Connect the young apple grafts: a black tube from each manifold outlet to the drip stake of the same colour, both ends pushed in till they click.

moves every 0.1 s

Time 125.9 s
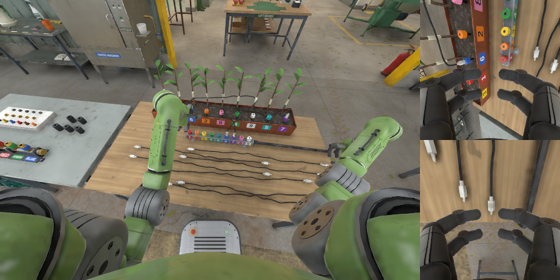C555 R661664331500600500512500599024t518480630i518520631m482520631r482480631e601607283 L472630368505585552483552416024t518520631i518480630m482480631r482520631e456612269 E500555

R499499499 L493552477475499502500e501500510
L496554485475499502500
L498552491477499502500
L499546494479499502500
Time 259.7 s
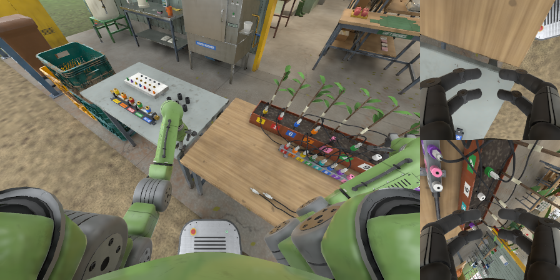C555 R677618315562568540510443582024t518480630i518520631m482520630r482480631e586622262 L465661356501600505470506405024t519520631i518480631m482480631r482520630e456619278 E500555

R506525483486498494500 L500514489493498502500
R502515491492499497500 L500507493496499501500
R500505497
Re502503502 Le500505504
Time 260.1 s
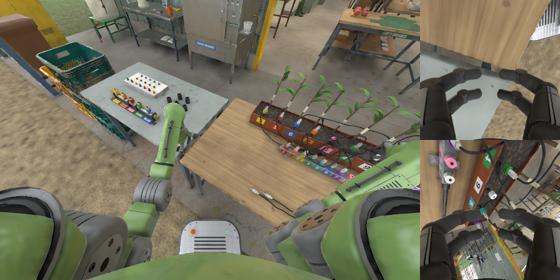C555 R679624312563569534506451587024t518480630i518520631m482520630r482480631e584625261 L466663353500600500472500404024t519520631i518480631m482480631r482520630e456618278 E500555

L499499499500500500500
hold
hold
B497496498
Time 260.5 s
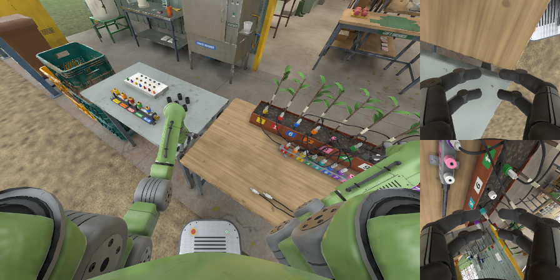C555 R679624312563569534506451587024t518480630i518520631m482520630r482480631e585625261 L466663353500600500472500404024t519520631i518480631m482480631r482520630e456619279 E500555

B491488493
B484479487
B477471482
B471464478
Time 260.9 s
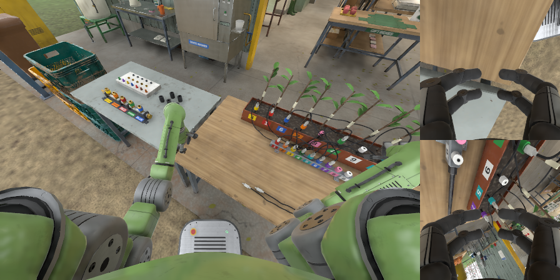C555 R679623311564569534506451587024t518480630i518520631m482520630r482480631e584625262 L466663352500600500472500404024t519520631i518480631m482480631r482520630e455619278 E500555

B466458475
R501500498 B462453471
B459449469
B456446467
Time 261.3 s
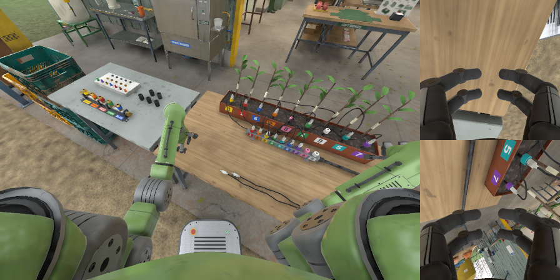C555 R679623312563569534506451587024t518480630i518520631m482520630r482480631e582625264 L466663353500600500472500404024t519520631i518480631m482480631r482520630e453619280 E500555

B455445466
B456446466
L499499499 B457448467
B459450469
